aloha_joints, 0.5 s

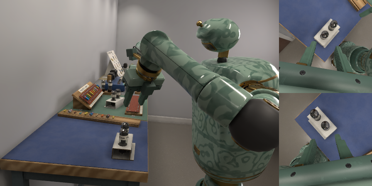R joints 123 30 -86 121 -112 87 18, 445 -16 198, 30 34 -89, 77 -64 1, 43. L joints 109 56 -69 116 -100 95 -34, 471 152 226, 17 -50 -85, -94 -34 2, 43. Torso joints 234. Base. Camera 561 806 421, -15 -96 -24, -99 14 8
[1.894, 0.969, -1.206, 2.031, -1.738, 1.660, -0.590, 0.39, 2.145, 0.532, -1.510, 2.111, -1.952, 1.513, 0.317, 0.39, 0.234, 0.000, 0.000, 0.000]

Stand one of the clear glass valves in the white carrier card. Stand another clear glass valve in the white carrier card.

done
